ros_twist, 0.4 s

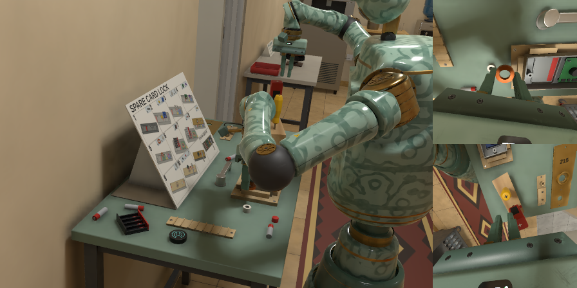R 346 -323 270, 0 0 -100, 100 0 0, 13. L 361 164 69, 0 0 -100, -25 -97 0, 36. Base. Camera 208 1251 613, 21 -90 -37, -96 -26 8

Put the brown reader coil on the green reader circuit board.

right_twist: {linear: {x: 0.000, y: 0.000, z: 0.000}, angular: {x: 0.00, y: 0.00, z: 0.00}}
right_gripper: {position: 0.013}
left_twist: {linear: {x: -0.018, y: -0.228, z: -0.001}, angular: {x: 0.01, y: 0.00, z: 0.00}}
left_gripper: {position: 0.033}
cmd_vel: {linear: {x: 0.000, y: 0.000}, angular: {z: 0.000}}
